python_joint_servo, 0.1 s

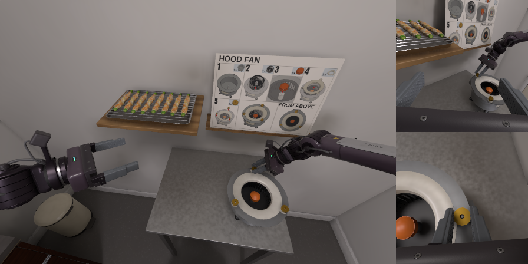R joints 92 57 -125 84 -32 30 -133, 531 -262 160, 12 56 -82, 98 -20 1, 23. L joints -19 34 45 141 -71 18 -111, 394 195 447, 56 -80 -22, -79 -60 14, 110. Torso joints 920. Base. Head 0 44. Camera 137 0 775, 72 0 -70, 0 -100 0
right.servo_j([1.603, 1.000, -2.186, 1.459, -0.550, 0.529, -2.330])
right.gripper.move(0.023)
left.servo_j([-0.339, 0.599, 0.791, 2.459, -1.244, 0.315, -1.929])
left.gripper.move(0.110)
torso.move(0.920)
base.move(0.000, 0.000, 0.000)
head.move(0.005, 0.768)

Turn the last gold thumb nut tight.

right.servo_j([1.554, 1.100, -2.114, 1.593, -0.496, 0.319, -2.115])
right.gripper.move(0.000)
left.servo_j([-0.336, 0.601, 0.788, 2.456, -1.243, 0.314, -1.929])
